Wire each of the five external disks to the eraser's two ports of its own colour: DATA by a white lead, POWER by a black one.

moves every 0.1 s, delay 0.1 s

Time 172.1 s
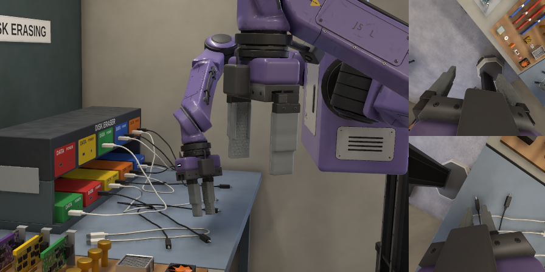C509 R504597550515596477415500448023e513506636 L520540421500600500458500591094e594524418

hold
R500500501
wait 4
R500505500
R500512500500501500500
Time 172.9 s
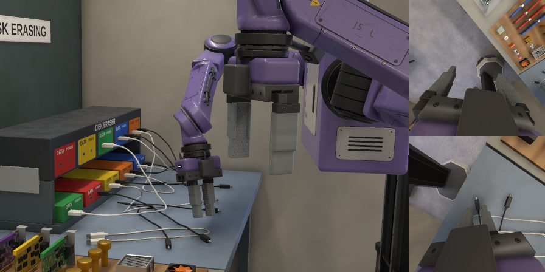C509 R504598551515596476415500448023e513506636 L520540421500600500458500591094e594524418

R501522500500502500500e496514495
R501528500500503500500e496517496
R500527500e496517494
R500522500500502500500e497512495
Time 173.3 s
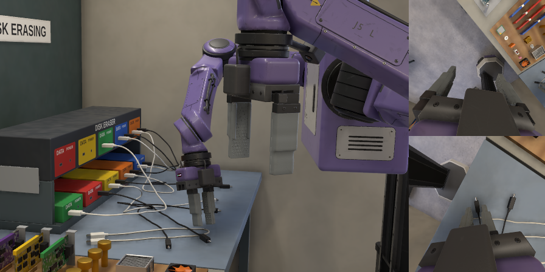C509 R504604550514596476414500449023e512510635 L520540421500600500458500591094e594524418

R500513500e498508496
R500507500
R500503500
R500501500500500501477
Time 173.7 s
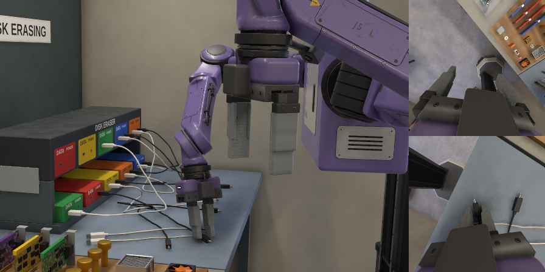C509 R504610550514596476413500451023e511514634 L520540421500600500458500591094e594524418

hold
hold
hold
hold
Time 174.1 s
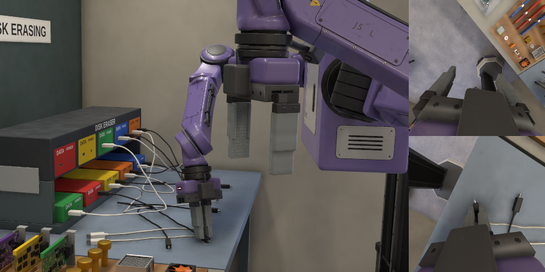C509 R504610550513596476413500451011e511514634 L520540421500600500458500591094e594524418

hold
R500492500
R500483500
R500467500
R500454500e507477509
R500444501
